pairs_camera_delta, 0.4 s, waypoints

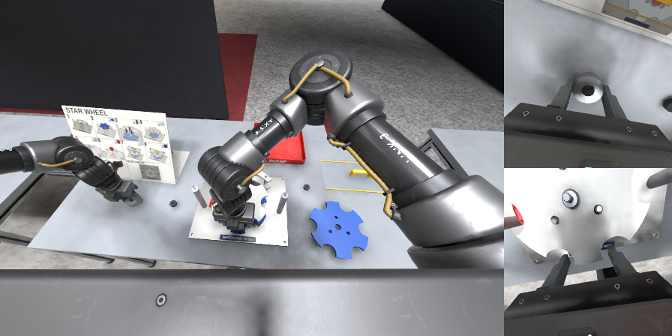R -49 180 549, -1 59 81, 100 8 -5, 70. L -489 130 689, 0 58 81, 100 7 -5, 51. Base. Head 0 54. Camera 640, 0 -58 -81

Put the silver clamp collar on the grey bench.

R: position x=+0 y=+0 z=+1 rotation rx=+0.0 ry=-0.3 rz=-0.4 grip=-40 | L: position x=+0 y=+1 z=+1 grip=+19 | base forward=+0 left=+0 turn_left=+0.0
